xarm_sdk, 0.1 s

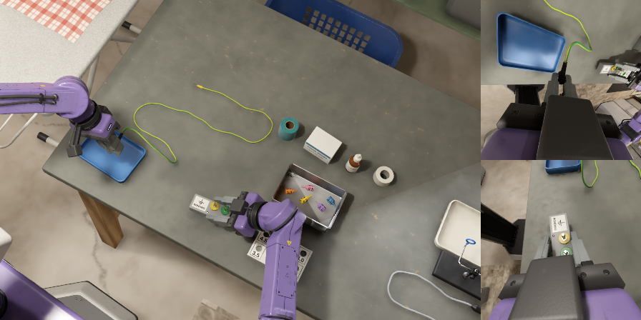R 519 -204 845, -15 75 -64, 98 20 0, 39. L 483 73 925, 8 -38 -92, 18 -90 39, 13. Camera 107 -397 2257, 36 14 -92, 55 -83 9
right.set_servo_cartesian([518.6, -203.9, 845.3, 179.7, -50.0, 101.6])
right.set_gripper_position(357)
left.set_servo_cartesian([482.6, 73.2, 925.3, 157.2, -0.2, 11.5])
left.set_gripper_position(116)

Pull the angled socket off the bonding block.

right.set_servo_cartesian([518.8, -206.9, 832.0, 179.8, -51.1, 101.5])
right.set_gripper_position(5)
left.set_servo_cartesian([479.0, 103.3, 881.2, 158.1, 0.0, 11.5])
left.set_gripper_position(0)
